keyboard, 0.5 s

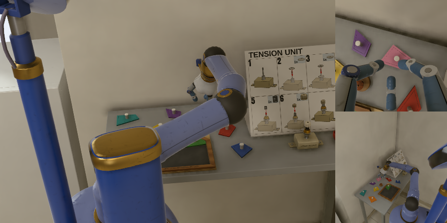R 65 915 1554, -16 88 44, 96 25 -15, 31, tips 0 -23 147, 20 12 147, -20 12 146. Camera 994, -4 52 85, 100 7 0

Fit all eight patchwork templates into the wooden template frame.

> d4 f16 w19 q2
